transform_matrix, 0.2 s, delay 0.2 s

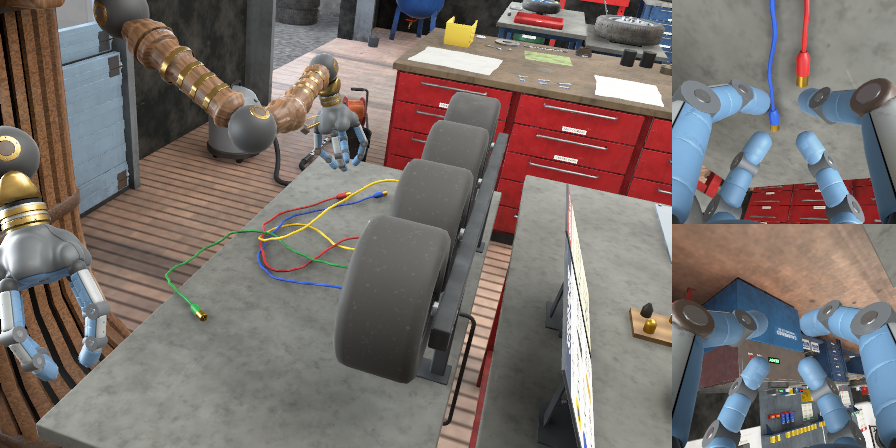R 571 -561 253, 53 -33 -78, 85 16 51, 47, tips 0 -33 179, 33 0 179, 0 33 179, -33 0 179. L 580 582 124, 30 8 -95, -93 -21 -31, 42, tips 0 31 179, 30 0 178, 0 -31 178, -30 0 179. Base. Camera 1064 -1056 829, -25 84 -47, 94 34 10
right matrix: 0.045 0.847 0.529 0.571 0.931 0.156 -0.329 -0.561 -0.362 0.508 -0.782 0.253; gripper: 0.047; thumb: 0.000 -0.033 0.179; index: 0.033 0.000 0.179; middle: 0.000 0.033 0.179; ring: -0.033 0.000 0.179
left matrix: 0.227 -0.927 0.300 0.580 -0.974 -0.213 0.078 0.582 -0.009 -0.310 -0.951 0.124; gripper: 0.042; thumb: 0.000 0.031 0.179; index: 0.030 0.000 0.178; middle: 0.000 -0.031 0.178; ring: -0.030 0.000 0.179
base: 0.000 0.000 0.000

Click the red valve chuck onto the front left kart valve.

right matrix: 0.045 0.847 0.529 0.571 0.931 0.156 -0.330 -0.562 -0.362 0.508 -0.782 0.253; ring: -0.034 -0.001 0.179
left matrix: 0.230 -0.951 0.205 0.576 -0.969 -0.206 0.134 0.578 -0.085 -0.230 -0.969 0.081; index: 0.031 0.000 0.179; ring: -0.031 0.000 0.179
